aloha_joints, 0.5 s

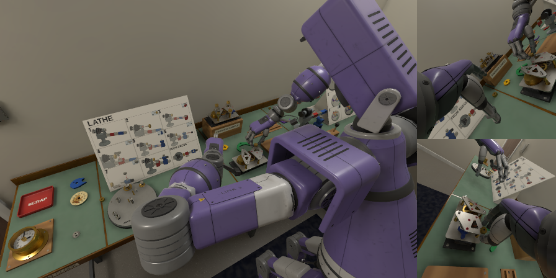R joints 142 23 -145 114 -14 2 116, 431 -3 74, -1 7 -100, 28 96 7, 21, tips 14 29 124, 23 65 125, 6 65 125, -10 41 66. L joints 18 96 -24 139 -12 -20 87, 419 216 120, 42 -19 -89, -74 49 -45, 96, tips 15 12 123, 24 -105 124, 6 -106 125, -10 -40 66. Torso joints 445. Base. Camera -74 507 713, 66 -34 -67, -46 -89 0
[0.306, 1.679, -0.420, 2.422, -0.210, -0.351, 1.526, 1.00, 0.015, 0.012, 0.123, 0.024, -0.105, 0.124, 0.006, -0.106, 0.125, -0.010, -0.040, 0.066, 2.479, 0.405, -2.539, 1.987, -0.244, 0.040, 2.024, 0.22, 0.014, 0.029, 0.124, 0.023, 0.065, 0.125, 0.006, 0.065, 0.125, -0.010, 0.041, 0.066, 0.445, 0.000, 0.000, 0.000]

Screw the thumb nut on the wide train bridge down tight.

[0.307, 1.679, -0.421, 2.421, -0.211, -0.351, 1.527, 1.00, 0.015, 0.012, 0.123, 0.024, -0.106, 0.124, 0.005, -0.106, 0.125, -0.010, -0.040, 0.066, 2.359, 0.447, -2.389, 1.806, -0.359, 0.424, 1.810, 0.23, 0.014, 0.029, 0.124, 0.024, 0.066, 0.125, 0.006, 0.064, 0.125, -0.010, 0.041, 0.066, 0.445, 0.000, 0.000, 0.000]
